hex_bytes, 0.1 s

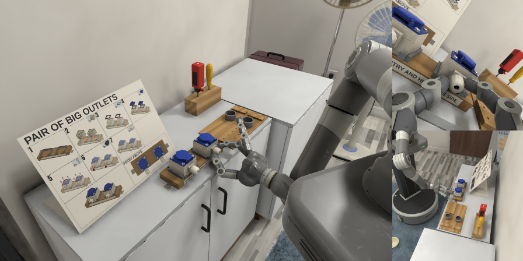R 78 622 741, -75 -2 66, 55 -57 61, 21, tips 0 -25 176, 30 124 157, 0 19 179, -30 123 158. Base. Camera 674, 0 58 81, 100 1 0

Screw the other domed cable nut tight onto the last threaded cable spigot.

7F47FE8097DA7E39F4F858008487E68007D68208007927D38007DE822800800800
